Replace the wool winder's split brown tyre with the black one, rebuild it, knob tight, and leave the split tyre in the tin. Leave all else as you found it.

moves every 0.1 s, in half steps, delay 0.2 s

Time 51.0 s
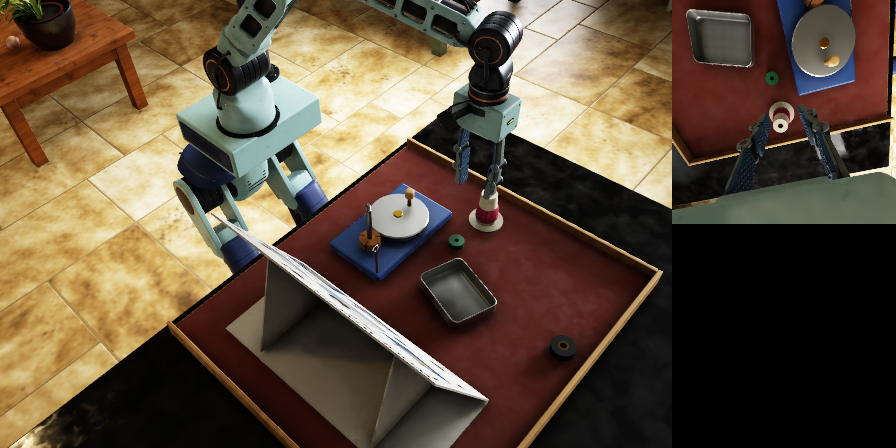C547 R540697456495600494430501571053e473612507

R394476473486500516500
R392478471486500516500
R392480471488500514500
R396482472490500512500
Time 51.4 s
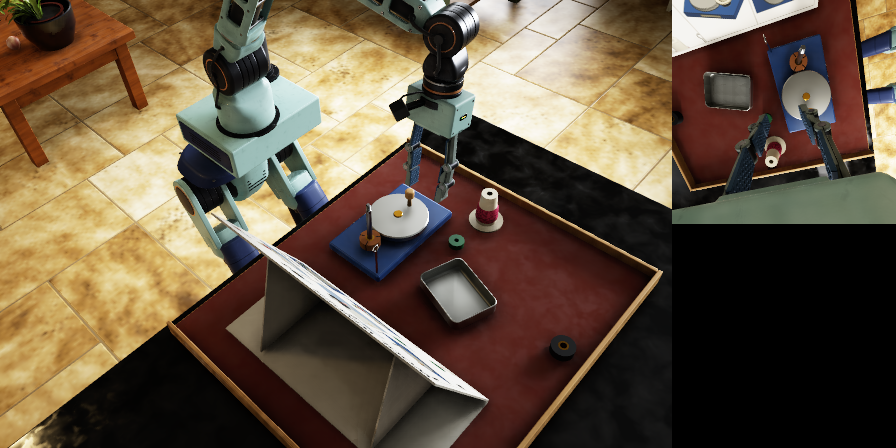C547 R519692451486598485429500571053e461604514

R415486477491500509500
R436490482495500507500
R466496489497502505500
hold
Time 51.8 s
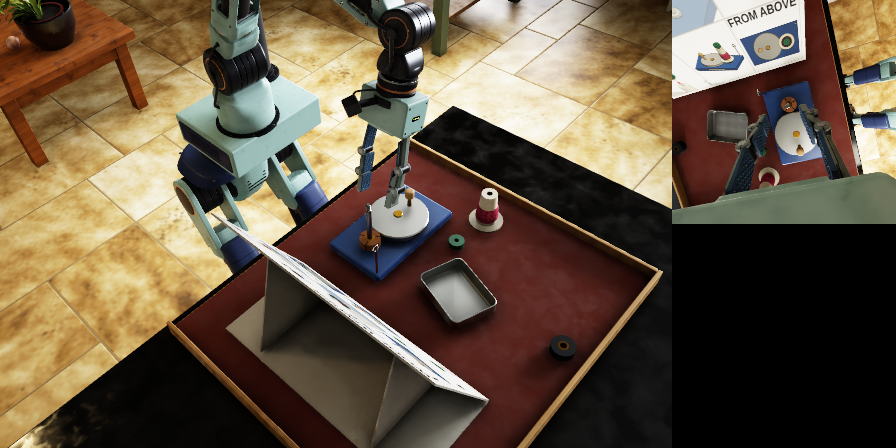C547 R499689446480596479429501571053e453600519

R500500500500500502500
hold
hold
R502526500
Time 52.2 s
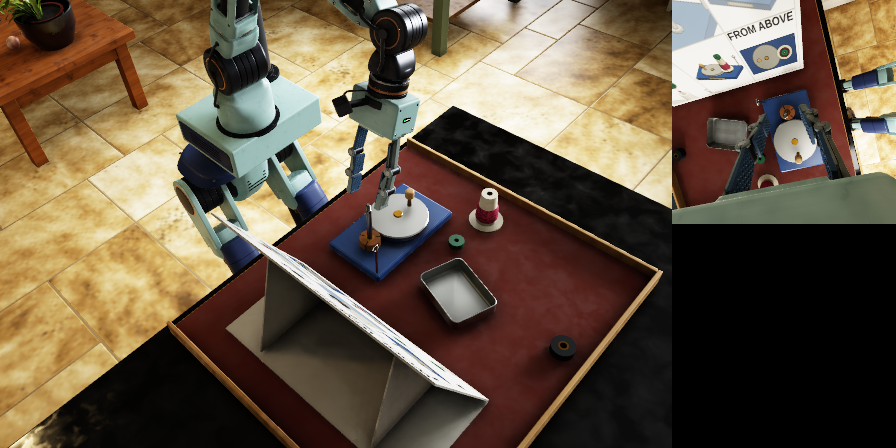C547 R499689445479595479430500571053e453600519

R502552500
R500570500
R500574500
R500576500
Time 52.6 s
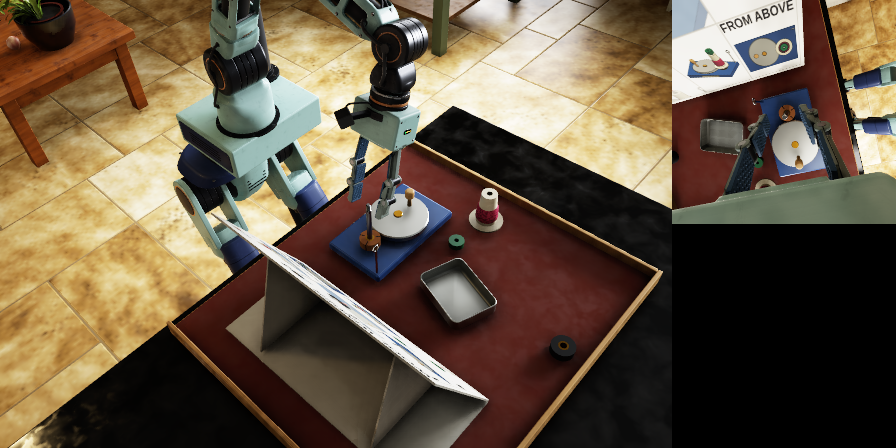C547 R499700445479595479430500571053e455601517

R500572500
R500556502
R500538502
R500524500
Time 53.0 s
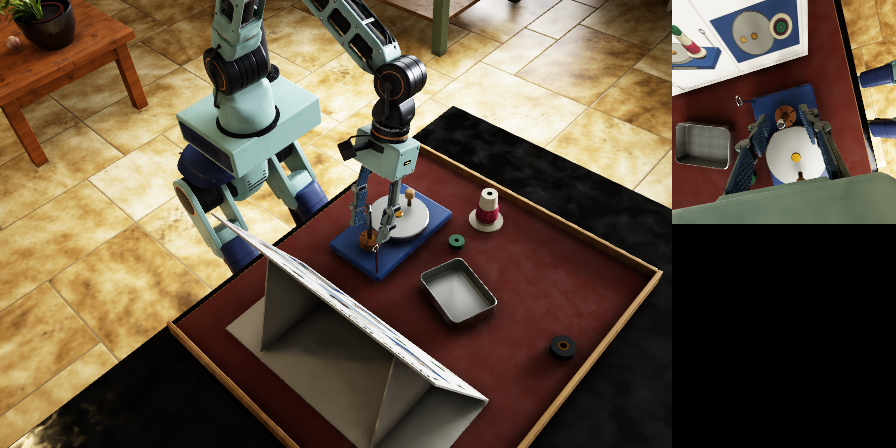C547 R499715445479595479430500571053e459603513

R500514500
R500508500
R500504500
R500502500
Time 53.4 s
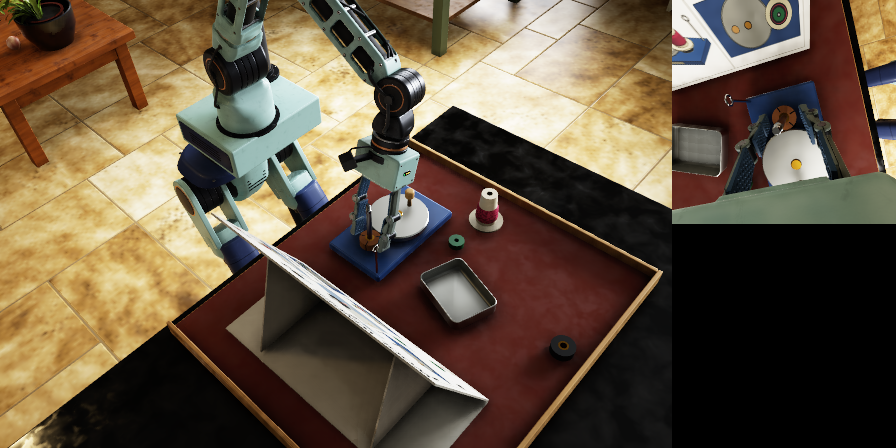C547 R499717445479595479430500571053e460604512

R500500500500500500460
R500500500500500500460
R500500500500500500460
R500500500500500500460
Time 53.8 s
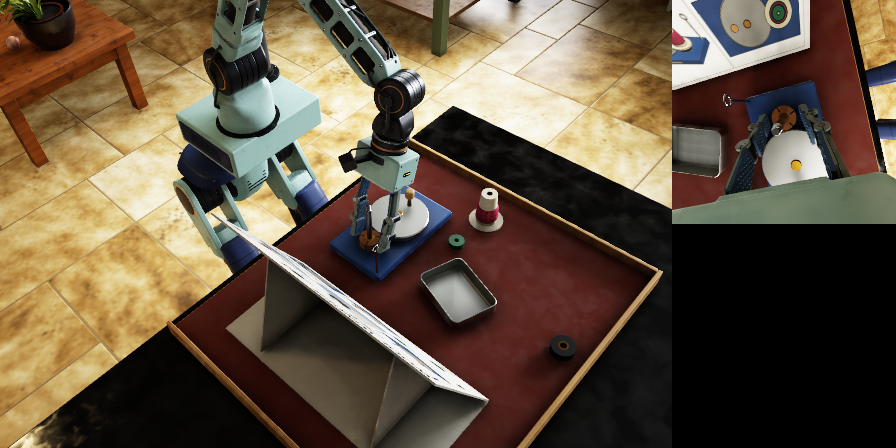C547 R499718445479595479430500571044e460604511

R500500500500500500490
R500500500500500500490
R500500500500500500490
hold
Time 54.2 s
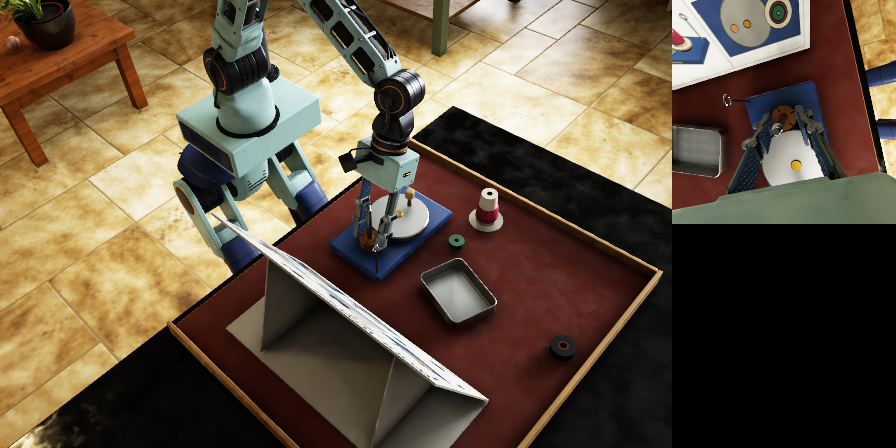C547 R499718445479595479430500571039e460604511

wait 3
R500478500
R500454500
R500432502
R500418500
R500410500
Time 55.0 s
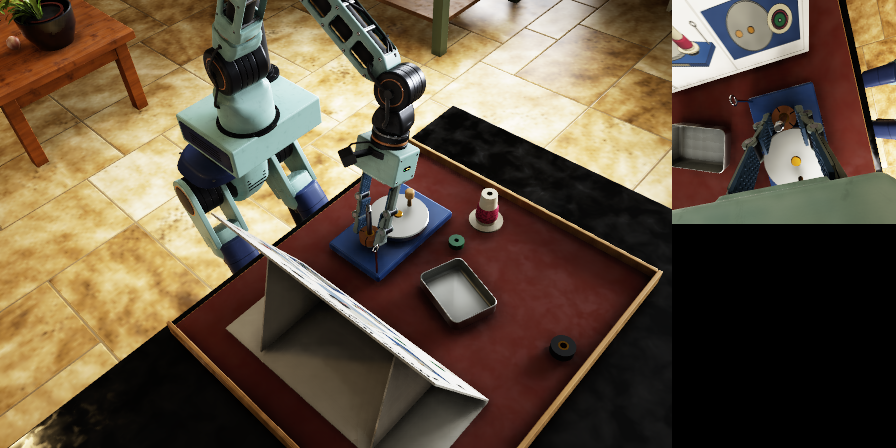C547 R499709445479595479430500571039e457602514

R500412498
R503428495
R512446488
R534476470500498500500
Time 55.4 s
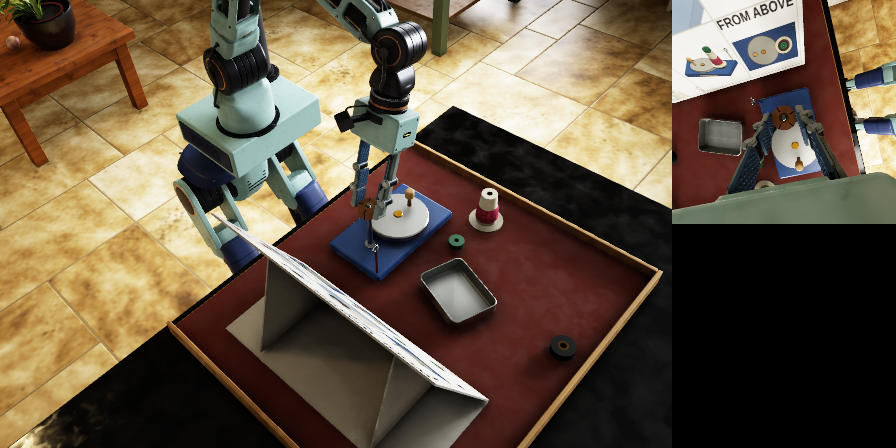C547 R499690445479596479430500571039e453600519

R555502455500496500500
R569526440500496500500
R573540436500494500500
R573548436498494500500
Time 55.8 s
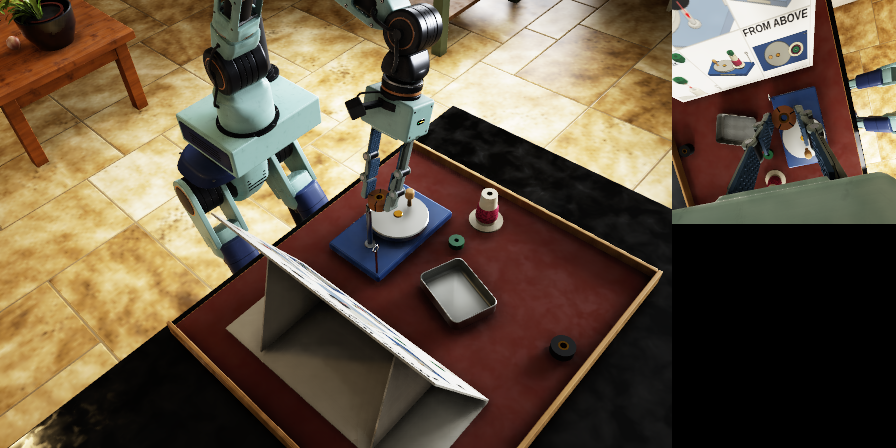C547 R508688438479596479429499570039e462606510

R575552437498494498500
R573554438498494498500
R567552440498494498500
R557546450
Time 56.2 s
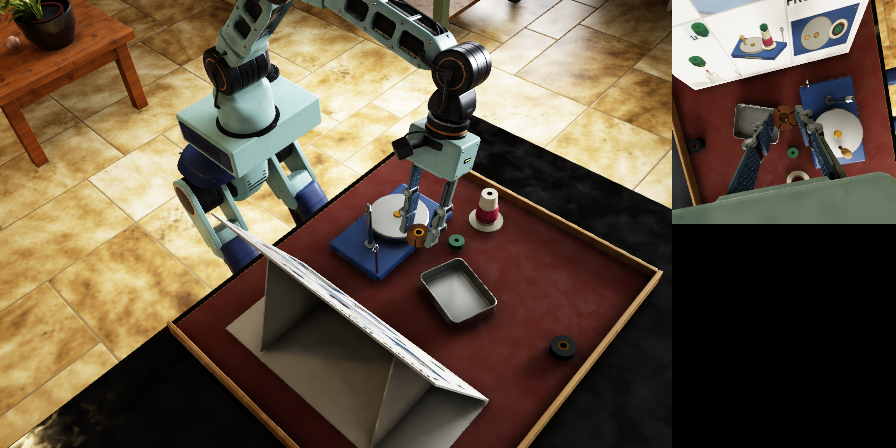C547 R524698424479596479426498567039e476621496

R543534463
R523518480498498498500
R507506493498498498500
hold
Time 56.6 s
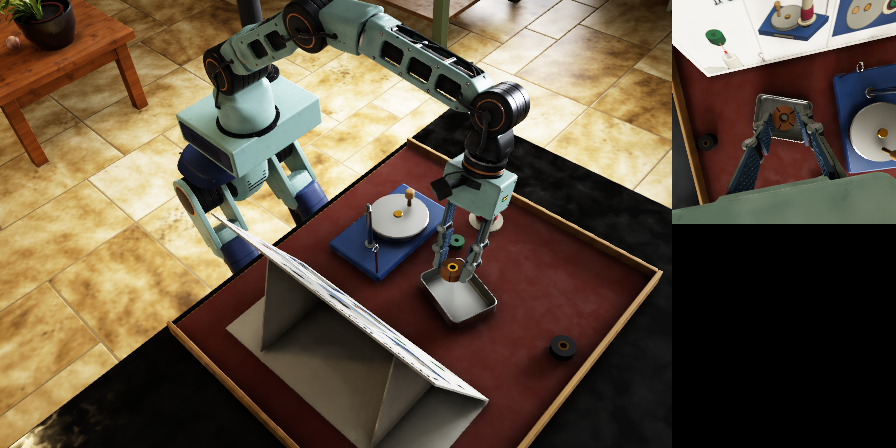C547 R535707415480596478425499566039e484634489

hold
R500526500
R500554502
R500562502
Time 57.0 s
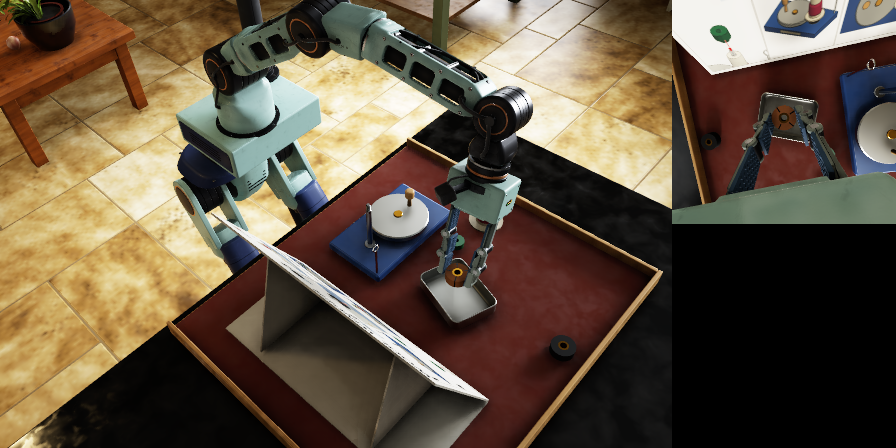C547 R535709414481595477424500565039e484634489

R500554500
R500538500
R500524500
R500510500
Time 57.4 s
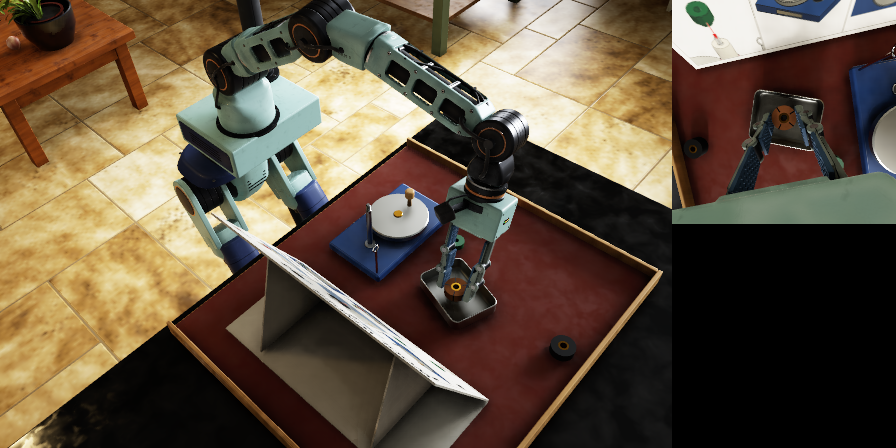C547 R535721414480595477424500565039e485636488

R500504500500500500515
R500502500500500500509
hold
hold
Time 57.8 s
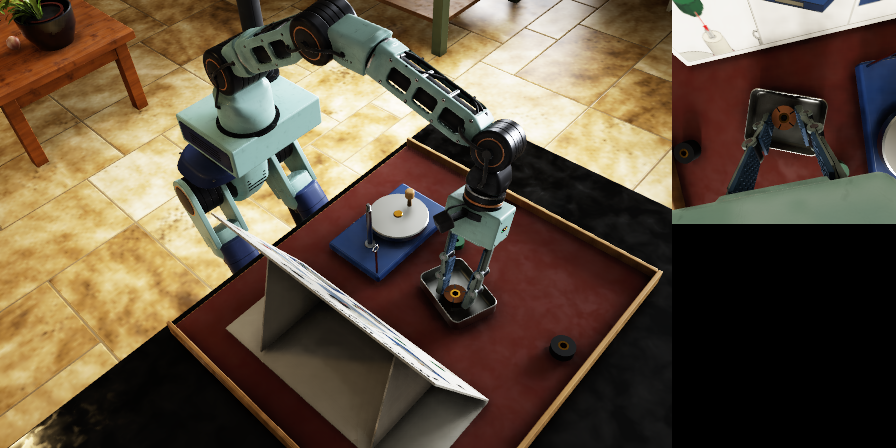C547 R535723414480595477424500565049e485636488

hold
hold
R500476500
R500452500
R506446497498496500500
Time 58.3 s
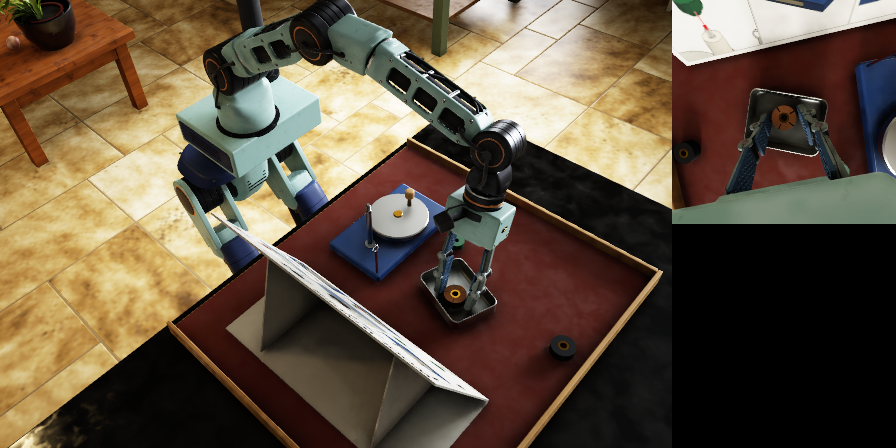C547 R535721414480595477424500565048e485636488

R515458490496488503503
R540470473491472508500
R562482458485456508506
R574494454481444509500
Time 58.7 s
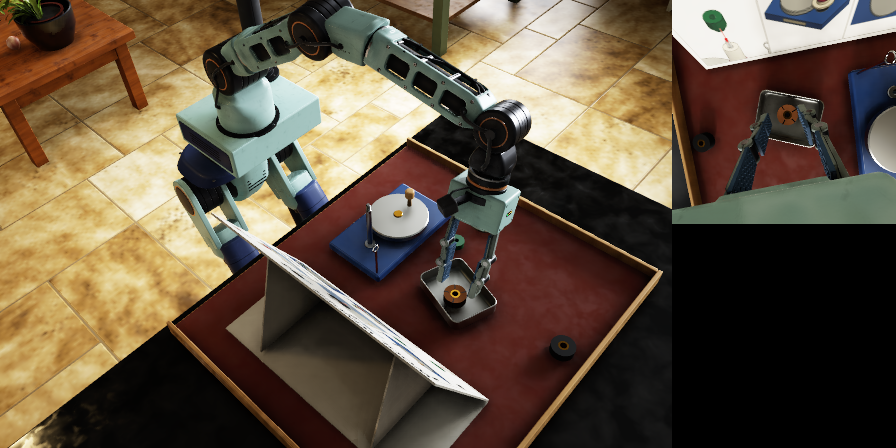C547 R539711411481594472418500557051e487637489

R573498452477438508504
R571500452473436506500
R569502452472436503500
R571502450473436498500
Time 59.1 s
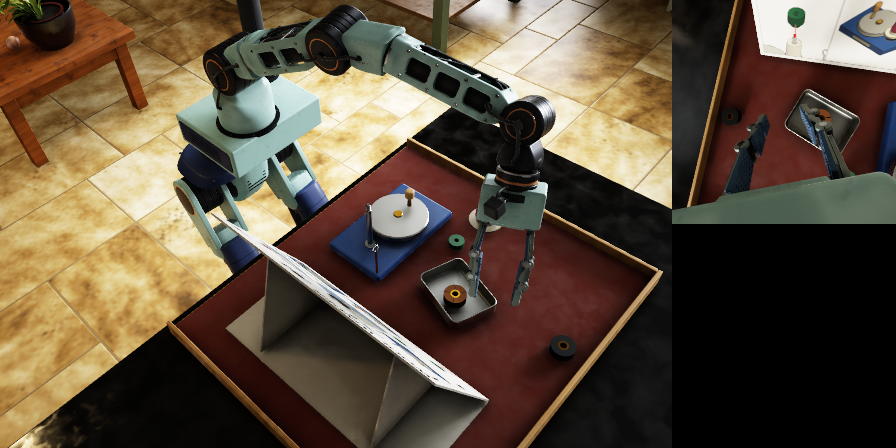C547 R553710402490588455402500522058e492642489

R573504448475440496500
R561504454481452495500
R549504464487466494500
R527502479491482495500
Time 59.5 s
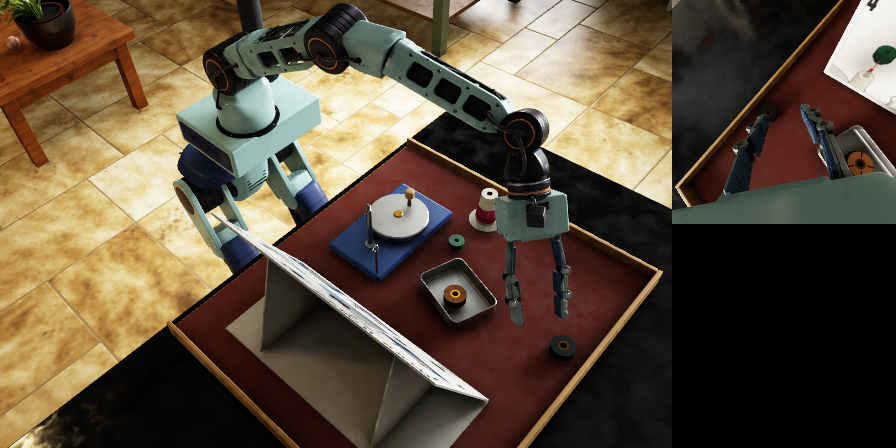C547 R567711392513579440403499478058e490643487

hold
R502500500
hold
R502504498500500500496
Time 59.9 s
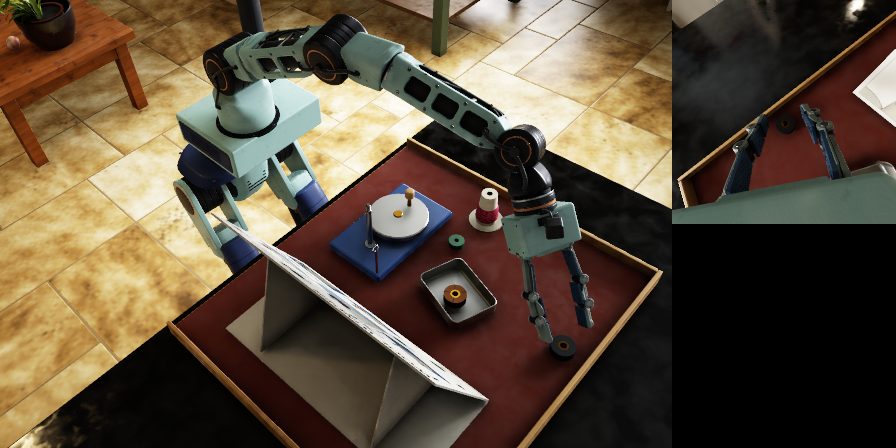C547 R572711388521576438406500467058e490644486

R504524501502500500500
R509544503
R506548501
R502540502
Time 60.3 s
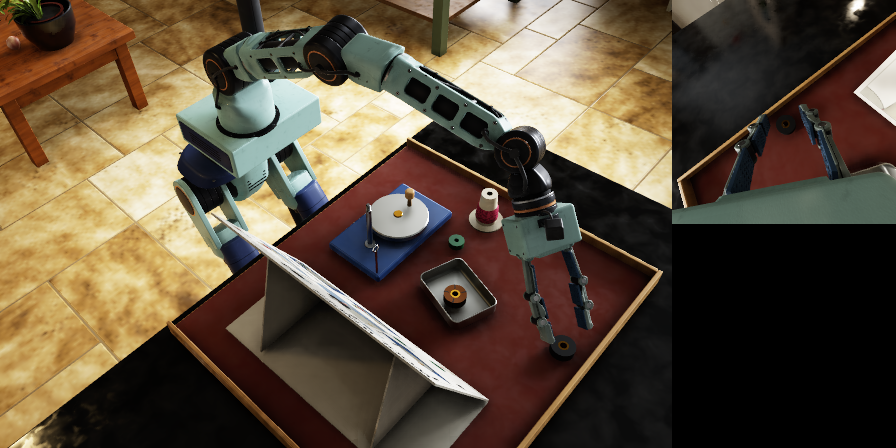C547 R573716388522576439406500467054e491647485

R500528500
R500518500
R500510500
hold
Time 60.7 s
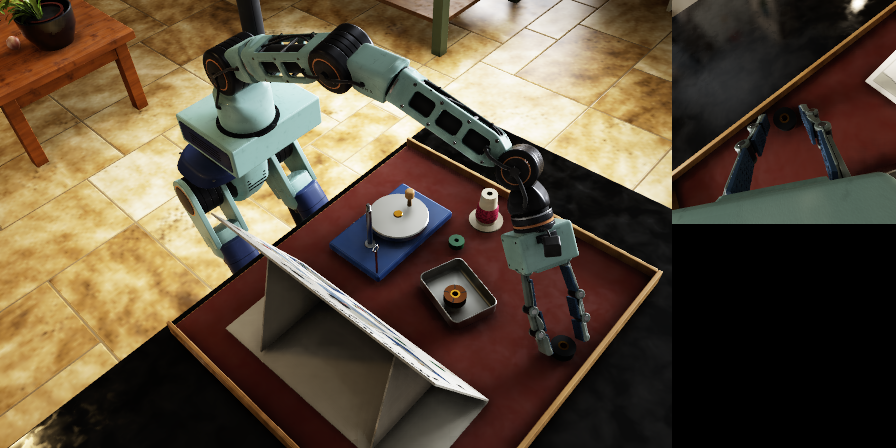C547 R573722388522576439406500467054e492649485

hold
R500500500500500500460
R500500500500500500460
R500500500500500500460
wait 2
R500500500500500500460
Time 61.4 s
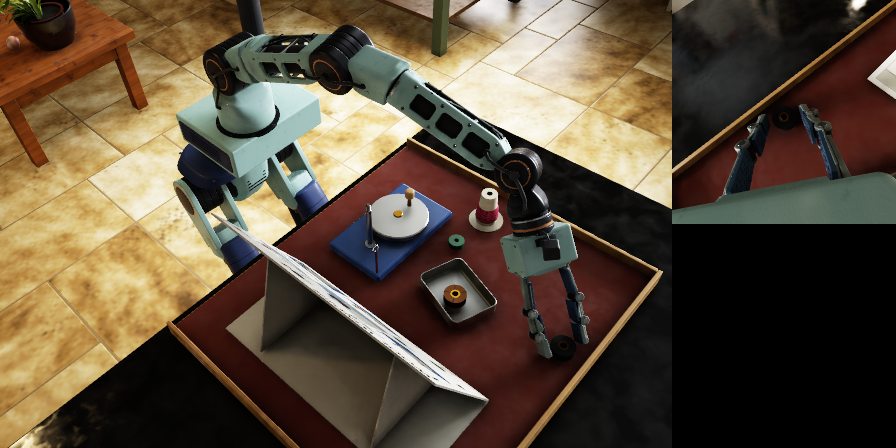C547 R574723388522576439406500467054e492649485

R500500500500500500460
hold
hold
hold
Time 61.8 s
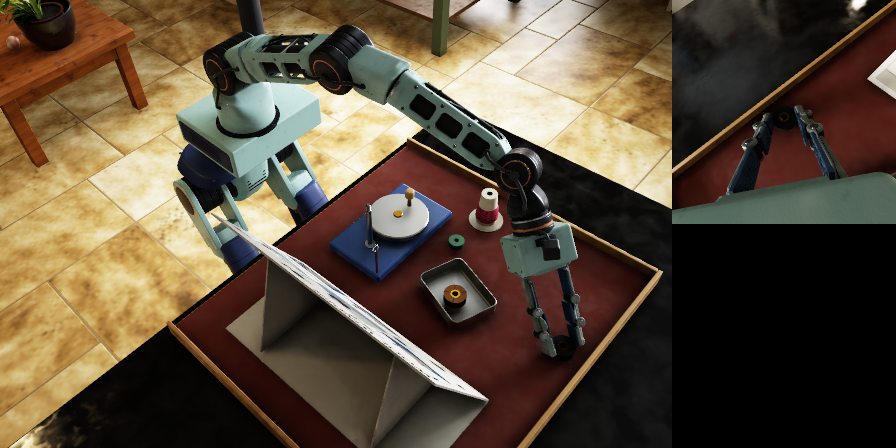C547 R574723388522576439406500467038e492649485

R498480502500502500500
R493458505500504500500
R475442522500512500500
R453442538500520500500
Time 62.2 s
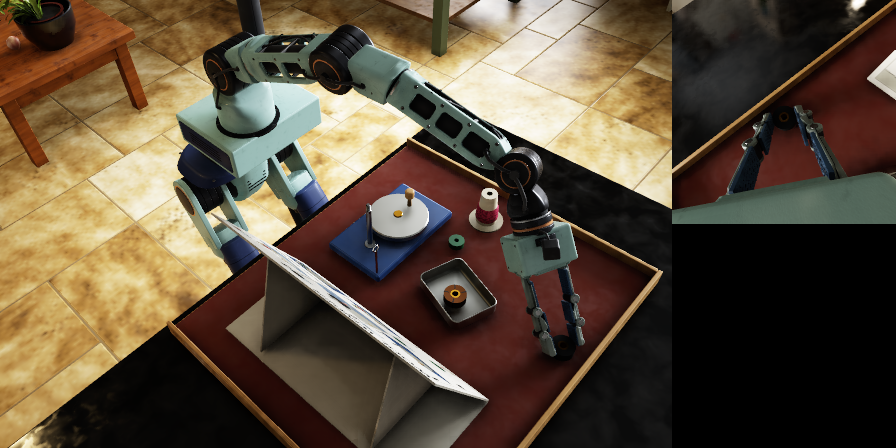C547 R573721388521576438405500467038e491647486

R439444548500524500500
R432450554502528502500
R426456557503534504500
R427458561501536504500
